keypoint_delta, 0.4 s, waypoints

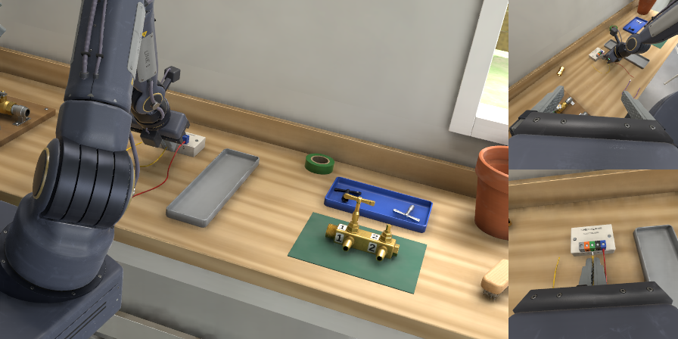R -90 667 1394, 22 75 62, 94 0 -34, 2. L -415 418 1319, 68 67 31, 34 9 -94, 110. Camera 697, 6 45 89, 99 -13 0

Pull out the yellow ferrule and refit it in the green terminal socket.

R504500510504501498496501501 L500500500500500500500500500
